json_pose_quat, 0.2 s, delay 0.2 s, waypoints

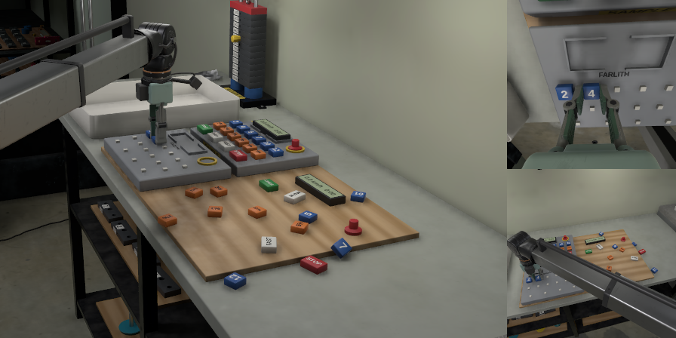R 745 668 58, 0 0 -100, -4 -100 0, 26. Base. Camera 169 -889 618, 44 82 -36, 89 -46 3
{"arm": {"position": [0.745, 0.668, 0.058], "rotation": [0.002, -1.000, 0.018, -0.001], "gripper": 0.026}, "base": [0.000, 0.000, 0.000]}

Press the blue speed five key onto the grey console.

{"arm": {"position": [0.745, 0.668, 0.059], "rotation": [0.002, -1.000, 0.016, 0.002], "gripper": 0.034}}
